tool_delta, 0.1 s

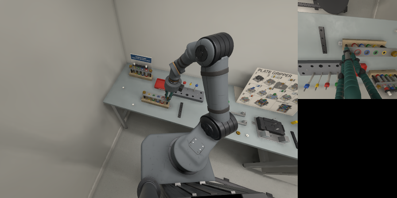R 150 706 459, 0 100 0, -88 0 -48, 22. Camera 826, 0 84 54, 100 0 0

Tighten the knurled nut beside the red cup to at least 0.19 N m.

R500500499500500500490
